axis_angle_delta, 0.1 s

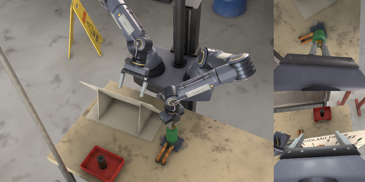R 403 -96 1144, 61 -8 -79, -14 -99 0, 109. L 421 112 978, 0 0 -100, -82 57 0, 17. Base. Camera 1262 407 2247, -58 -32 -75, -39 92 -9

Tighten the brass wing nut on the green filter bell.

right position: 0.0 0.0 0.0
left position: 0.2 0.1 -0.2; rotation: 0.15 -0.16 -0.98 2.1; gripper: 5.2
base: 0.0 0.0 0.0
